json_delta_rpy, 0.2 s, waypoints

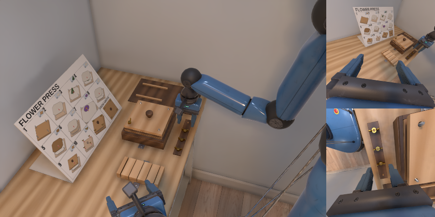R 442 -279 870, 3 0 -100, 100 0 3, 46. L 471 205 1073, 61 -61 -50, -71 -71 0, 94. Base. Camera 265 556 1757, 23 -68 -69, -95 -31 0

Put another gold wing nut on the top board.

{"right": {"position": {"x": 0.5, "y": 0.0, "z": -12.3}, "rotation": {"roll": 0.0, "pitch": 1.6, "yaw": 0.0}}, "left": {"position": {"x": 0.5, "y": 0.1, "z": -0.3}}, "base": {"forward": 0.1, "left": -0.1, "turn_left": 0.0}}
